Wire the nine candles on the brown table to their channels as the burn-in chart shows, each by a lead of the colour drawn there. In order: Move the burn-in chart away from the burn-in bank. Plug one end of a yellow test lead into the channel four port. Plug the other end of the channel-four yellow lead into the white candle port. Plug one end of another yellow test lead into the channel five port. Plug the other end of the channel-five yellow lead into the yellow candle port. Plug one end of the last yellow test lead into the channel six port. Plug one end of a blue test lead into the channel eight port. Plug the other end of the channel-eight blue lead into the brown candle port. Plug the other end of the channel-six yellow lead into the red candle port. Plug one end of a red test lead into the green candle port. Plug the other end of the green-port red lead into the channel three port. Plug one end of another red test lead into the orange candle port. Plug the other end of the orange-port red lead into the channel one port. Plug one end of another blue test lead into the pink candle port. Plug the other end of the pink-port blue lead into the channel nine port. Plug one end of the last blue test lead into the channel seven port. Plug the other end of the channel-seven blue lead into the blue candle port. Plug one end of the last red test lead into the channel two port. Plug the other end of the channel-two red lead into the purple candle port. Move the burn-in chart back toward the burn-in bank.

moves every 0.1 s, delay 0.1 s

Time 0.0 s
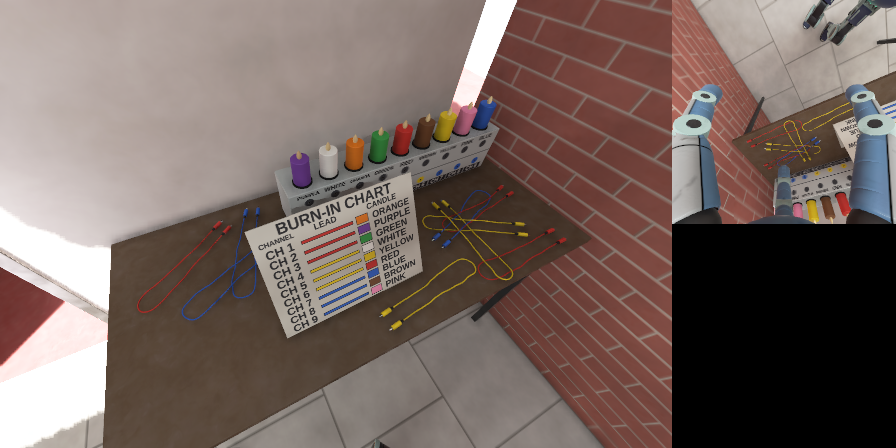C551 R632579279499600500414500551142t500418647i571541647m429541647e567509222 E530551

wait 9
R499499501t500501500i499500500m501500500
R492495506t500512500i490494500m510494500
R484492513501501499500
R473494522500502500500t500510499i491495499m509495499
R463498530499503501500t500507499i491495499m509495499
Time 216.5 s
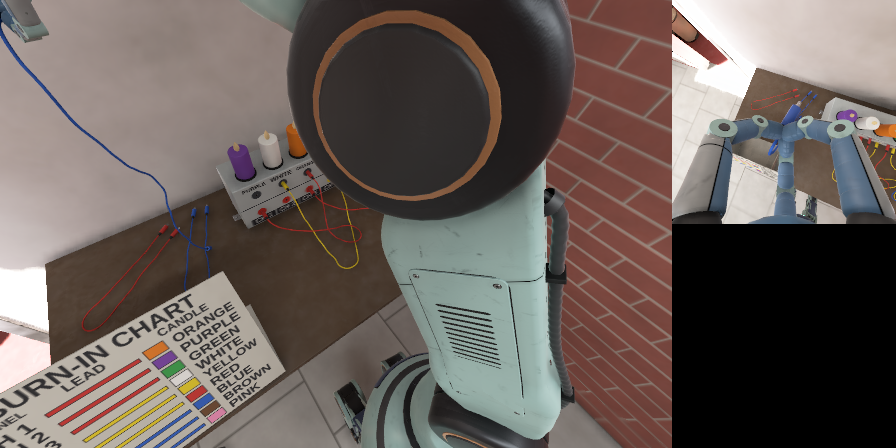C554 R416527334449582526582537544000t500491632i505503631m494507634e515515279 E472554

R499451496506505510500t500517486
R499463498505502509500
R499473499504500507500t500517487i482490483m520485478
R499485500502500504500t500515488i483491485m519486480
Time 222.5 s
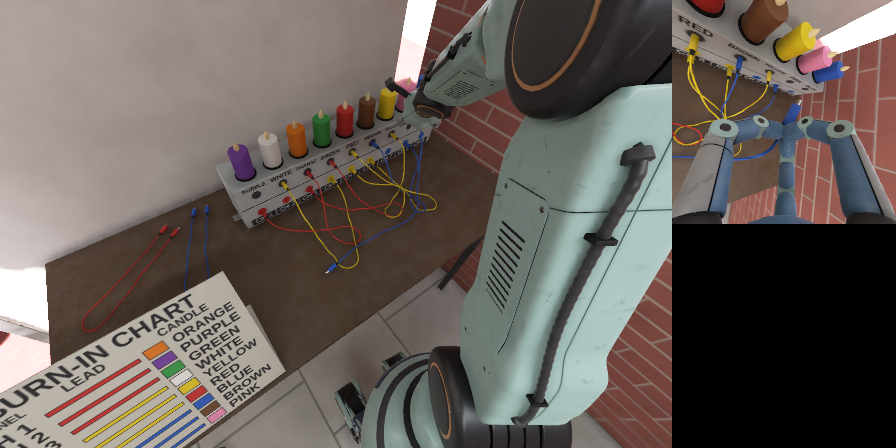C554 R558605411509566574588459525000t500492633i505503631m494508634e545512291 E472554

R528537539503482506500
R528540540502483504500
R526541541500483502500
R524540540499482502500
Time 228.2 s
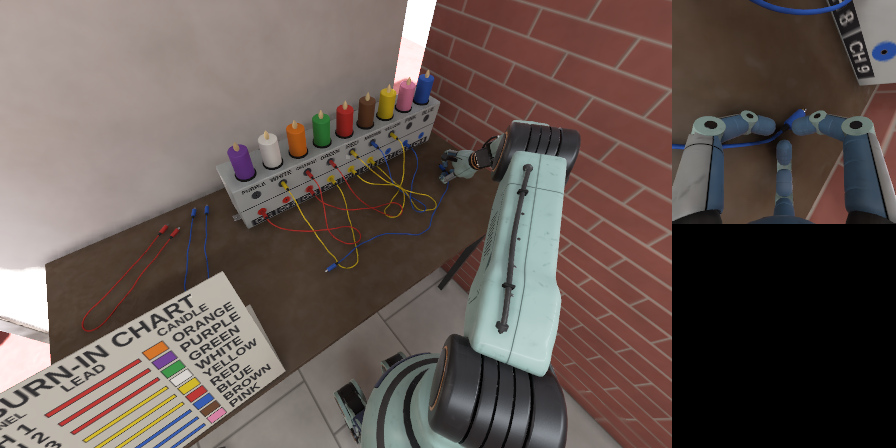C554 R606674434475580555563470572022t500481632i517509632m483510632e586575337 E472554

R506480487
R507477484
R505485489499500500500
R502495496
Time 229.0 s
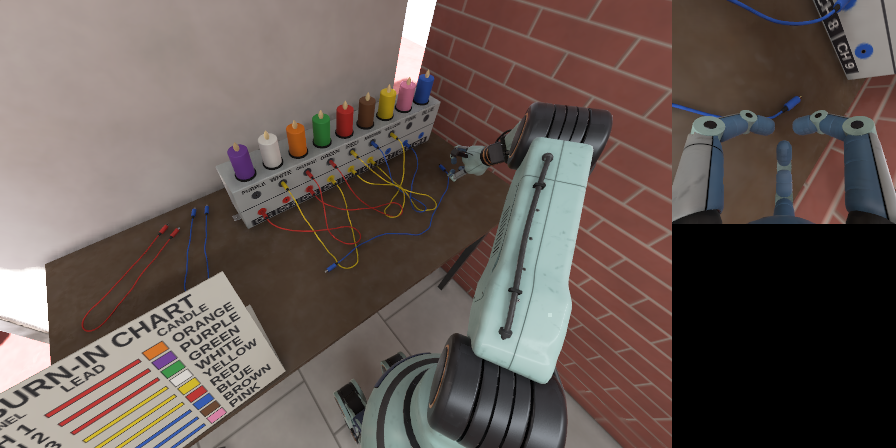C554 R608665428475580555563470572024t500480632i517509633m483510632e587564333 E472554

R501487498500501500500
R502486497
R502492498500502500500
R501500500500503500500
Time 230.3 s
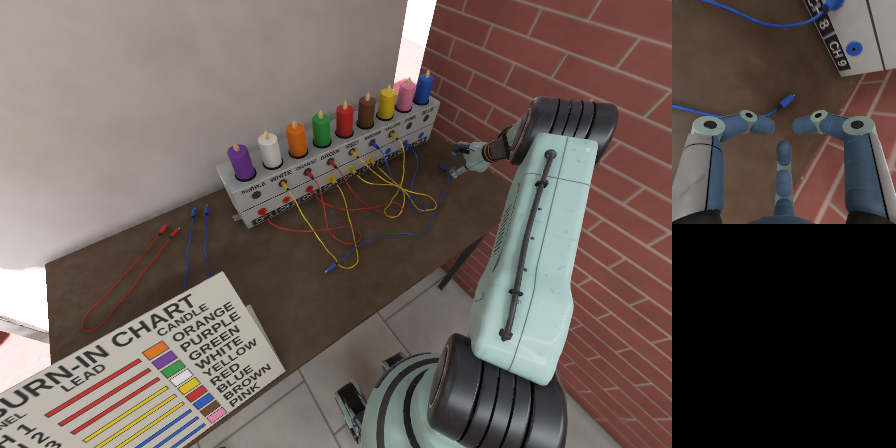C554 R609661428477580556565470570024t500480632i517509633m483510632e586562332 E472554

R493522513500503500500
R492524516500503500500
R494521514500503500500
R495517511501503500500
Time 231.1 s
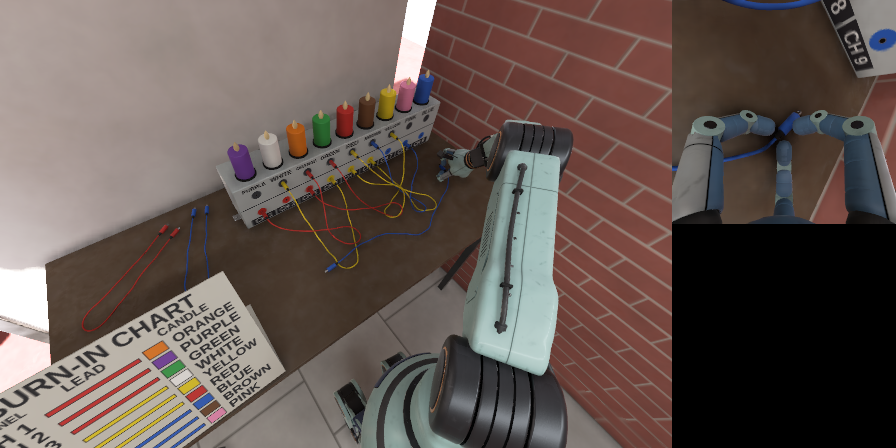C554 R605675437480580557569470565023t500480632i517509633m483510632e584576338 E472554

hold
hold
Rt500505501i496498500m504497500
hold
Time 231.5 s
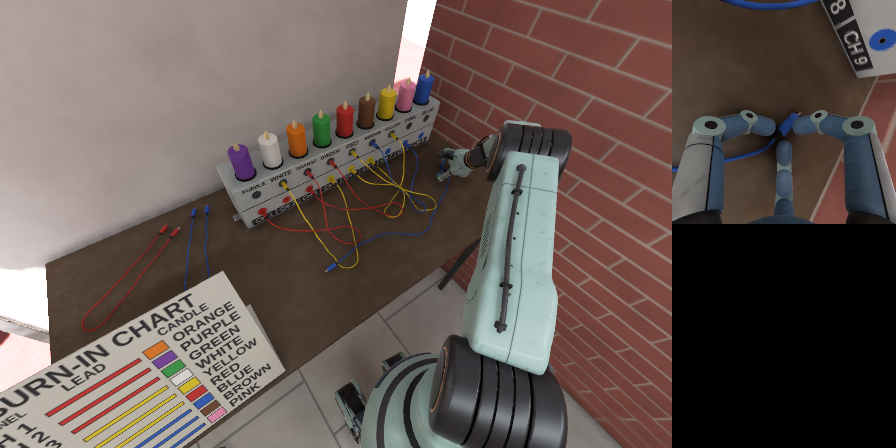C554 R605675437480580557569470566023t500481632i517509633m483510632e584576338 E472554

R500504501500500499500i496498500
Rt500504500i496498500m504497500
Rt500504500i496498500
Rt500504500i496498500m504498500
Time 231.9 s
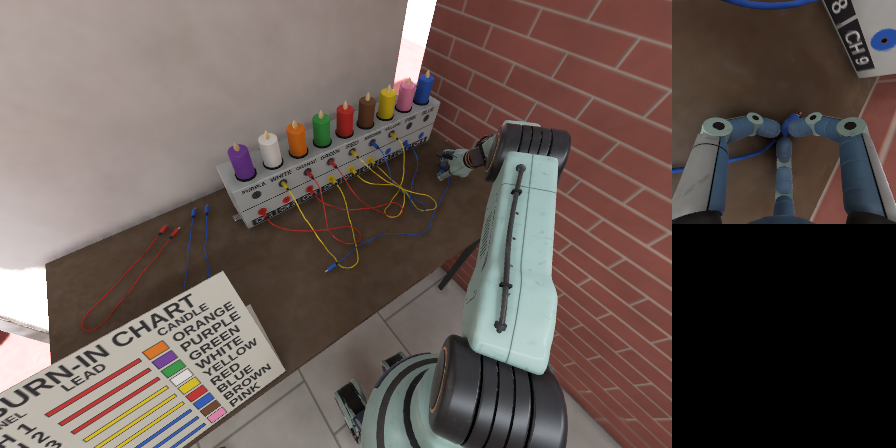C554 R605675437481580557569470566011t500487632i512507633m488507632e584576338 E472554

Rt500499500i499500500m500499500
Rt500506495i492495493m508495493
Rt500512491i484491486m516491486
Rt500512491m516491486
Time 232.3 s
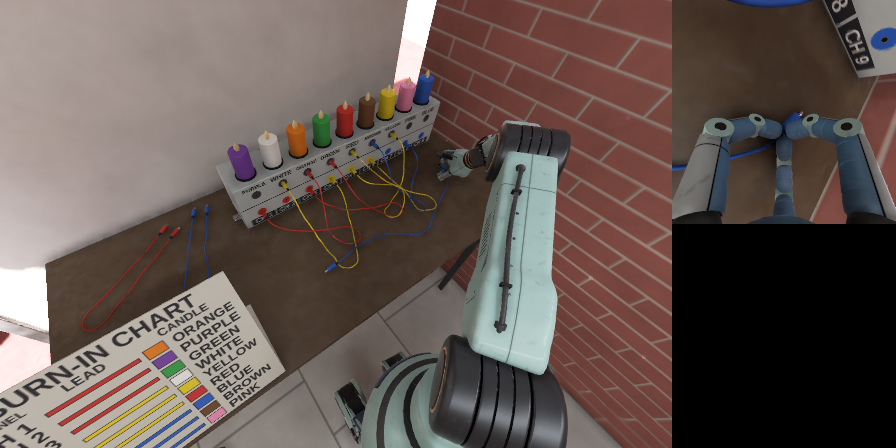C554 R605676438481580557569470565007t500488632i510506632m490506632e584576338 E472554

R500501500t500512492i489493492m515490488
R500498500i488493492m516490487
R500495500t500513491i487493491m517489486
R500491500t500512491i488493491m516490486
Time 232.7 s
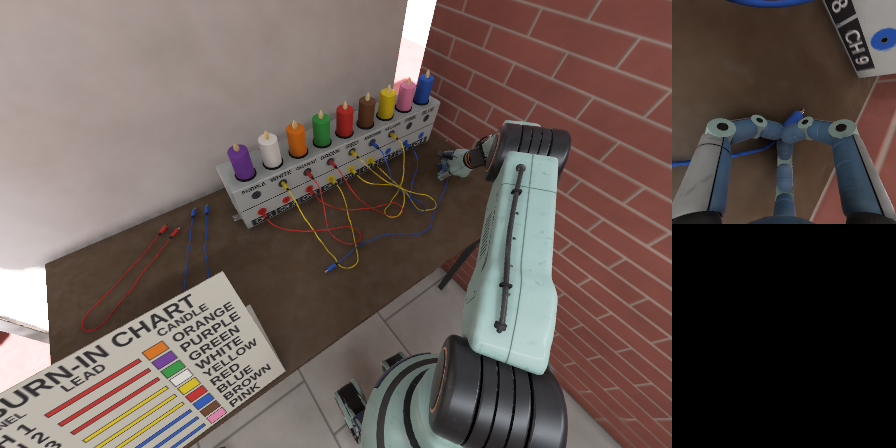C554 R605675437481580557569470566001t500491632i505503629m492506632e584576338 E472554

R500488500t500512492i489493492m515490488
R500484500m515490487
R500482500i489493491
R500483500t500513491i488493491m516490486
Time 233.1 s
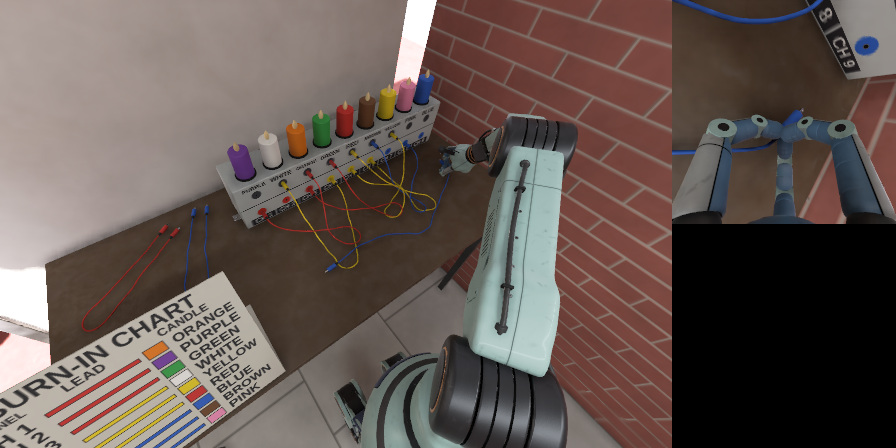C554 R605670437481580557569470566000t500491633i504503629m492506633e583573337 E472554

R500485500
R500491500i488493490
Rt500513490
hold
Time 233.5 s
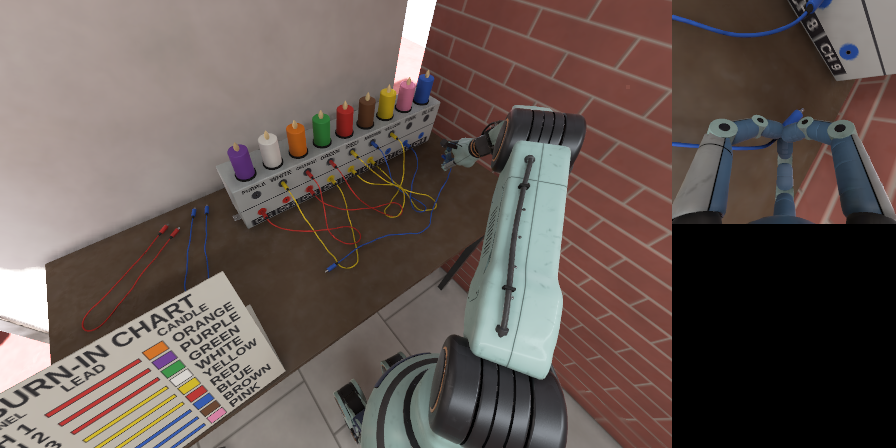C554 R605664437481580557569470566000t500491633i504503630m492506633e583569336 E472554

R500500500
R500498500
R499489500501500500500
R497478500
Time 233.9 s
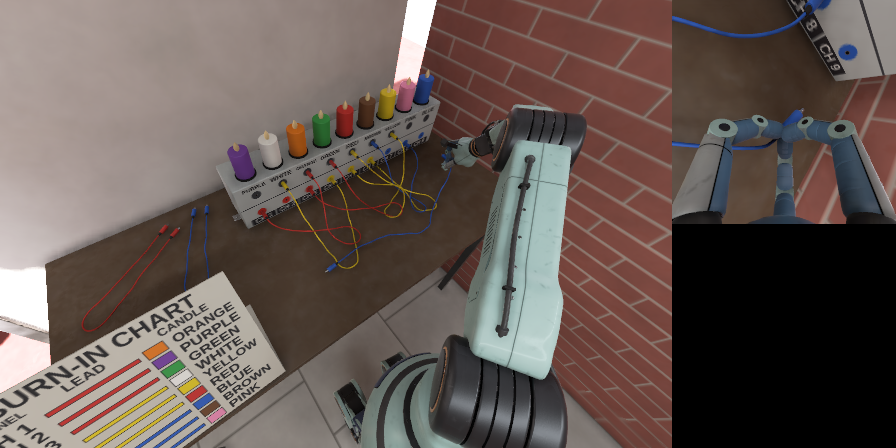C554 R605664437481580557569470566000t500491633i504503630m492506633e583568336 E472554

R489467502502497500500
R479461505502494501500
R466466511501490503500
R456476516501487504500
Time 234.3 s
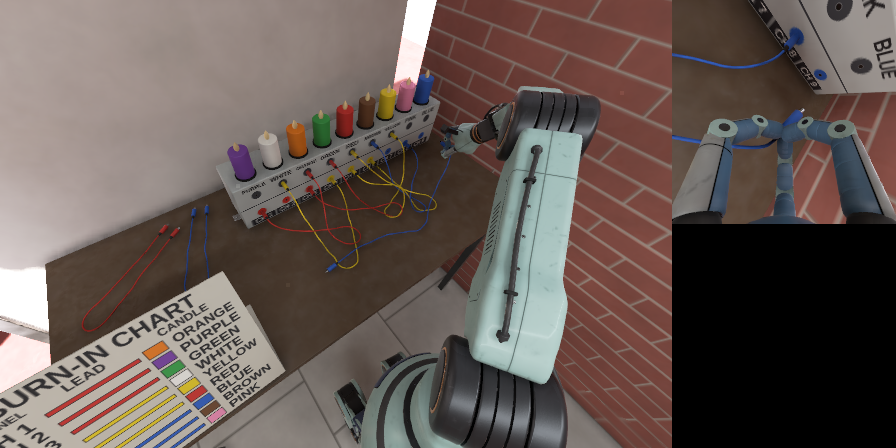C554 R598649439477578558566468569000t500491633i504503630m492506633e580560334 E472554

R457490521501488503500t500515489i486491488m518488483
R463499523502490501500t500516487i484490485m520487480
R474504521503493500500t500518485i482489483m522486478
R484505517503496500500t500515489i486491488m518488483
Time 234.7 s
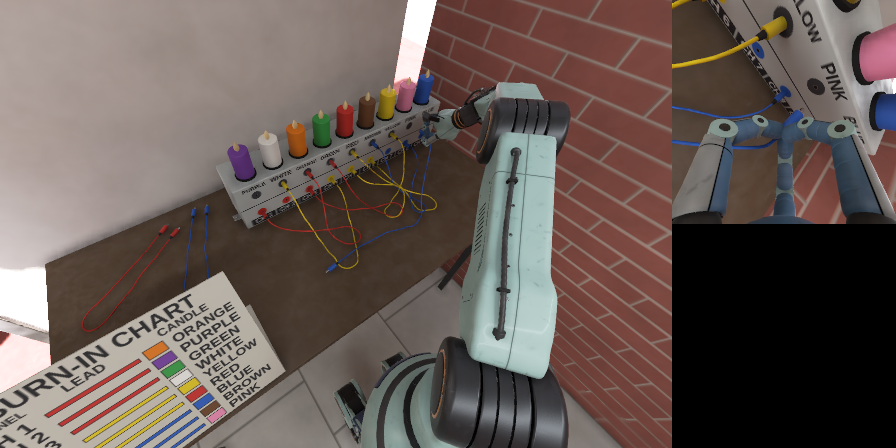C554 R580645448465576555554469578000t500491633i504503630m492506633e575564337 E472554

R493503509502498500500t500513490i487492490m517489485
Ri487492489
R500499500501500501500t500514489
hold
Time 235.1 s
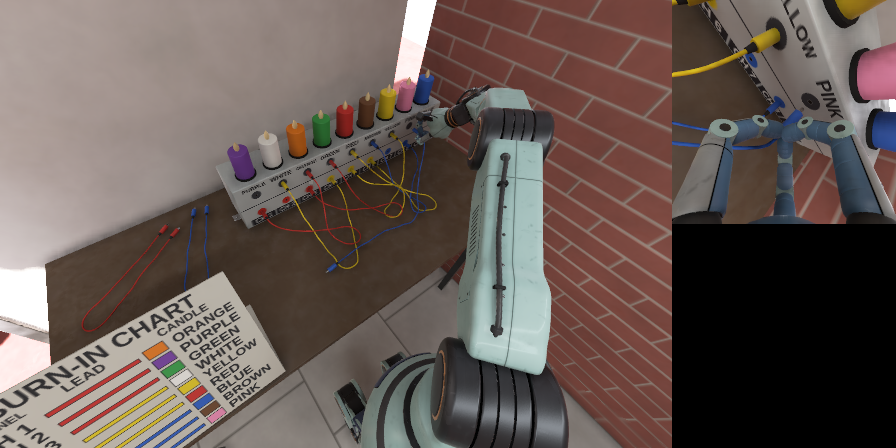C554 R578646451464575555552467579000t500491634i504503630m492506634e574570339 E472554

hold
R498500504501501499500
R496500508
R495500508
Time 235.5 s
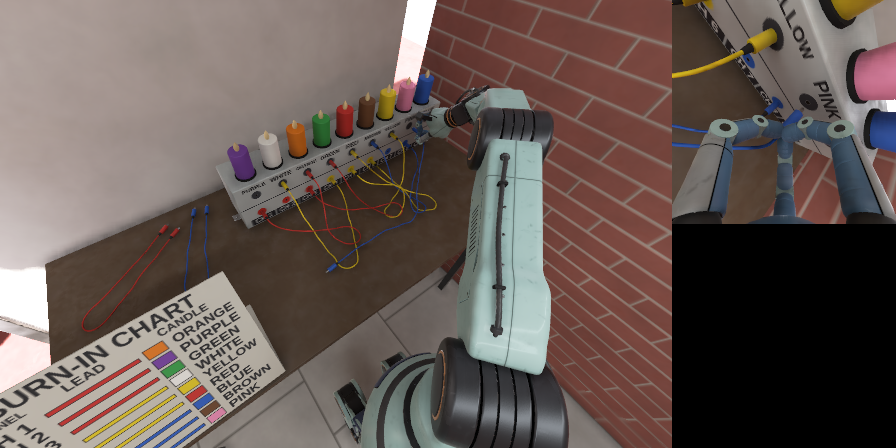C554 R577646453464574556553466578000t500491634i504503630m492506634e574570339 E472554

R497500505
R497500504501500500500
R497500505
R496499506
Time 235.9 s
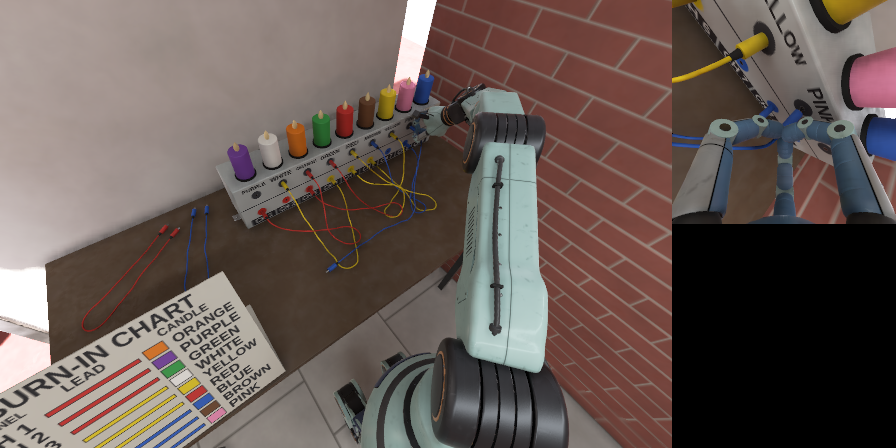C554 R576646455465574557553465578000t500491634i504503630m492506634e573572340 E472554

R495500507t500515488i485491487m519487482
R493500508t500517486i483490484m521486479
R493500509t500518485i482489482m523486477
R493500508
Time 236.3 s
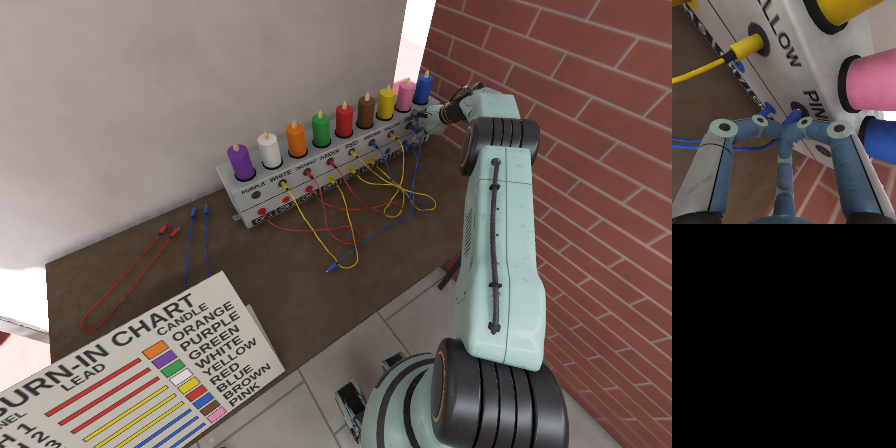C554 R574646457464574557553465578000t500491634i504503630m492506634e572575342 E472554

R496500505m523486477
R498501503
R499501500
R500501499
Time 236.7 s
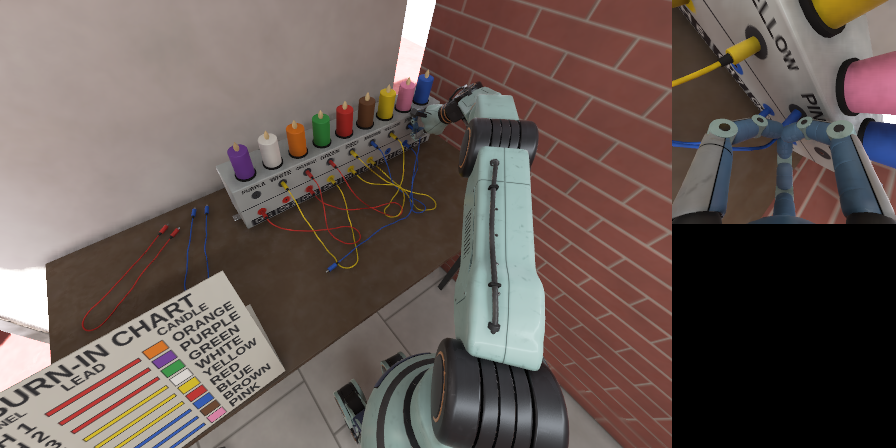C554 R574646457465574557553465578000t500491634i504503630m492506634e572576342 E472554

R501500498
R501500498
Rt500517486i483490484m521487479
Rt500518485i482489482m523485477
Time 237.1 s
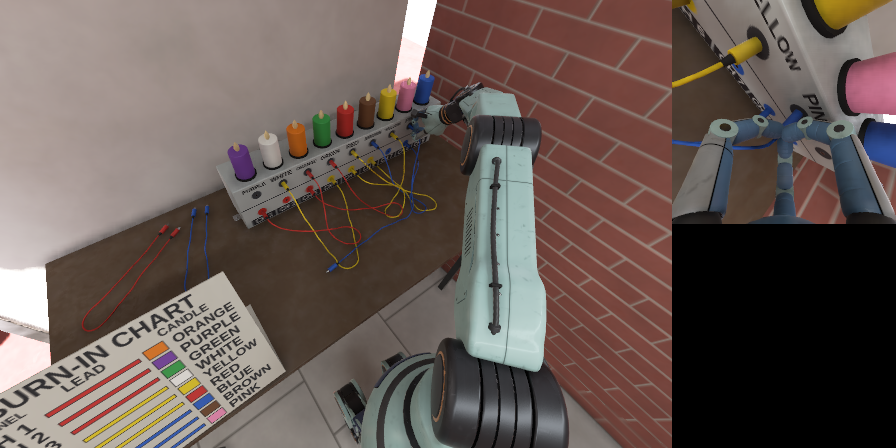C554 R575646456465574557553465578000t500491634i504503630m492506634e573574341 E472554

Rm523485476
Rt500519484
Ri481489481
Rt500516486i484490484m520487479
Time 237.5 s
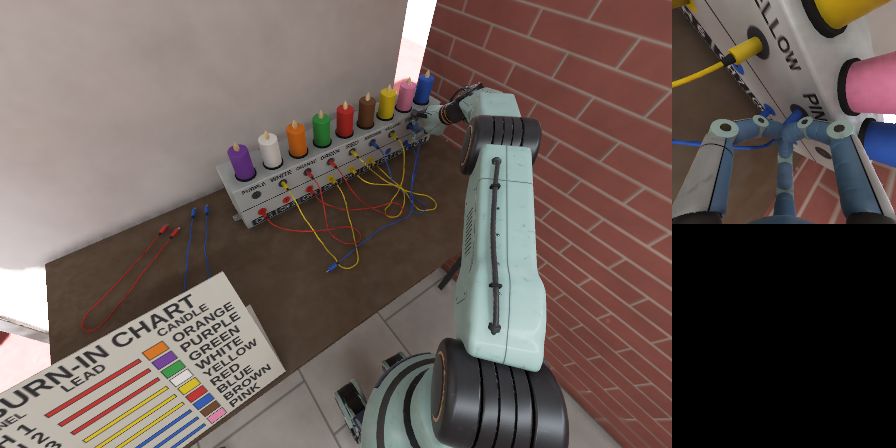C554 R575646456465574557553465578000t500491634i504503631m492506634e572574341 E472554

R500500500t500504494i496497494m508493490
R502499498t500492499i509504500m495501496
R504499495t500489499i513507502m491504499
R506495491t500488500m490505500
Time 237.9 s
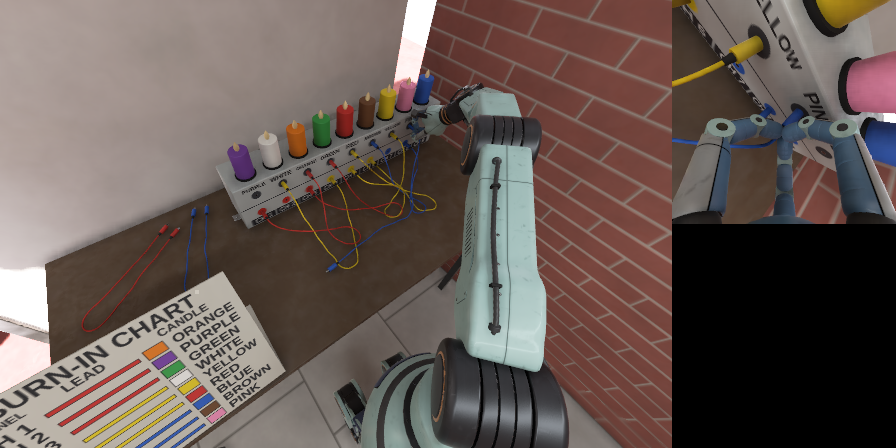C554 R575646456465574557553465578005t500488632i508504629m491506631e572574341 E472554

R507491488t500494500
R507489486t500499500m498501501
R505488484
R499487478499499500500
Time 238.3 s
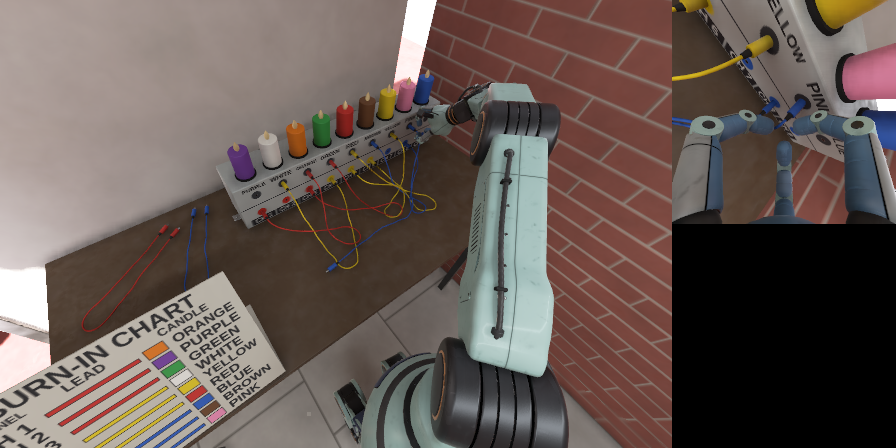C554 R578642450465574557553465577024t500479633i517510632m483510632e573566338 E472554

R492486469499498500500
R484488460499493499500
R478492453499486499500
R473497450499480499500
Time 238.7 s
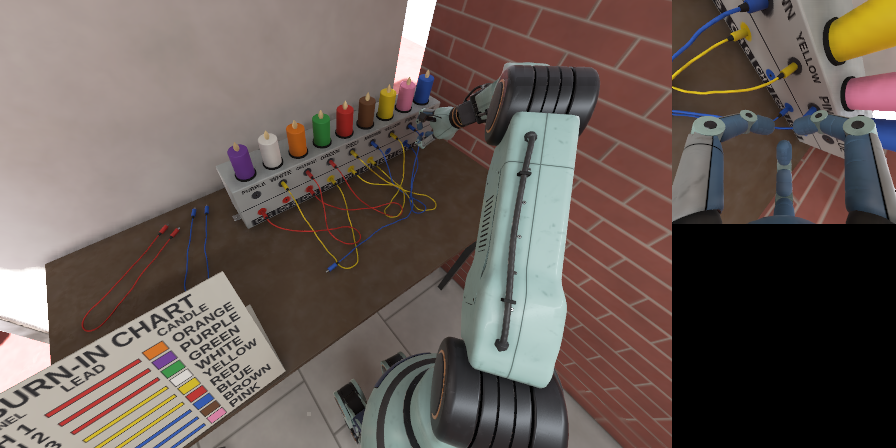C554 R573637436461574554547465581024t500480633i517510632m483510633e571550331 E472554

R470500450499477499500
R469503450499475499500
R468505451498474498500
R468507452498473498500
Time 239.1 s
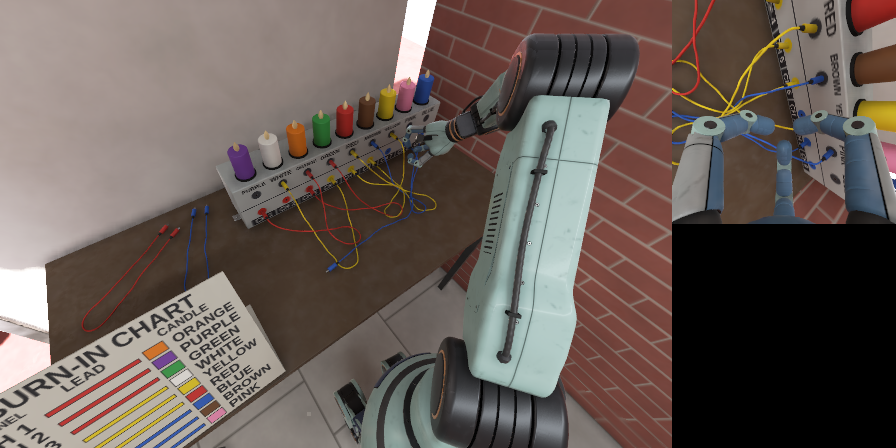C554 R560637413447575539517464592024t500480633i517510632m483510633e567539324 E472554

R467509452498473499500
R467510453499472499500
R467512454499472499500
R467513455498472498500
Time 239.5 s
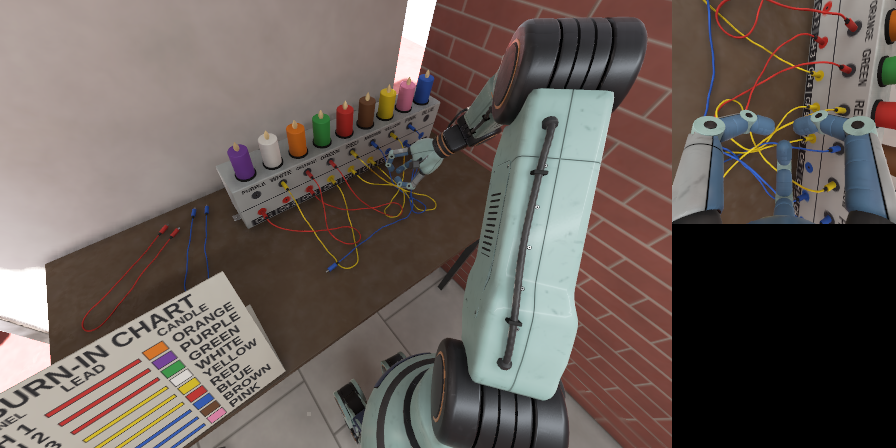C554 R547640394439577519484465592024t500480633i517510632m483510633e563535321 E472554

R468514455498472498500
R467515455499472499500
R467517456499473499500
R467519456499473498500
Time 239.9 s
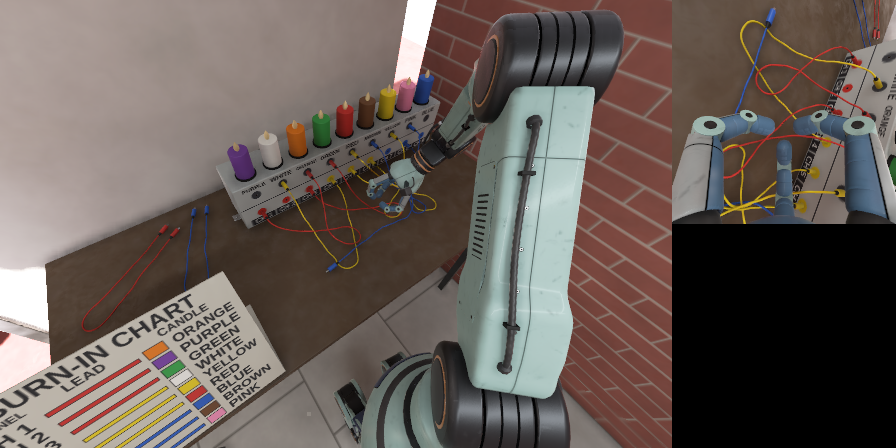C554 R531647372439578490444466576024t500480633i517510632m483510633e556534321 E472554

R467520456499472498500
R469520460498475498500
R473520465499479499500
R479518473499486499500
